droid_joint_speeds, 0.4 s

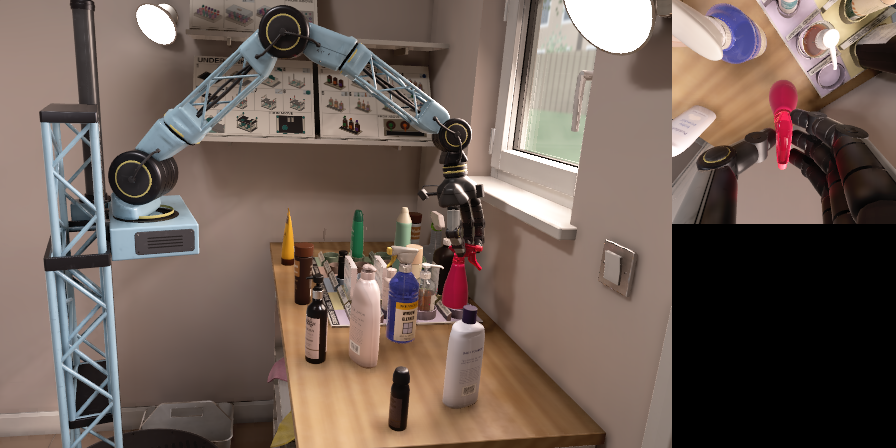R joints 27 40 4 84 -11 46 -53, 790 -360 253, 13 -16 -98, 81 58 1, 15, tips 0 -21 176, 30 16 178, 0 17 178, -30 16 178. Torso joints 571. Camera -28 -1454 644, 38 89 -25, 92 -38 4

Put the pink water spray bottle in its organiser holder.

[-0.03, 0.14, 0.23, -0.19, -0.07, 0.02, -0.47, 1.00, 0.000, 0.000, 0.000, 0.000, 0.000, 0.000, 0.000, 0.000, 0.000, 0.000, 0.000, 0.000, 0.000]
